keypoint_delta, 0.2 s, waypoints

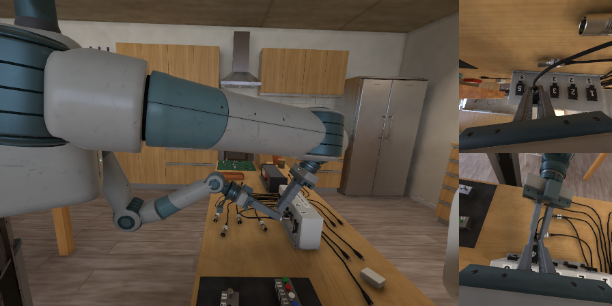R 199 345 696, -49 87 0, -2 0 100, 14. L 185 381 696, 89 45 -8, -2 20 98, 18. Base. Camera 453, 1 21 98, 100 -3 0

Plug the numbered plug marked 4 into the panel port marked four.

R500500499500499502500499493 L501501500500496484499503518 B500500500
